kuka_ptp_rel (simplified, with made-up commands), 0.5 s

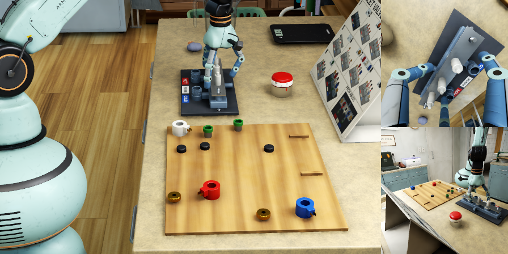R joints 56 45 74 7 56 -150, 336 -507 939, 1 0 -100, 0 100 0, 111, tips 0 -33 147, 68 40 147, -68 39 147. Torso joints 287. Base. Camera -1285 -414 1697, 87 0 -50, -1 -100 -2

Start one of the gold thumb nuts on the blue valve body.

PTP_REL {A1 0.31, A2 -2.23, A3 -1.06, A4 -0.23, A5 3.31, A6 0.16}
GRIP(109.9)
SET_thumb({thumb_x 0.0, thumb_y 1.3, thumb_z -1.0})
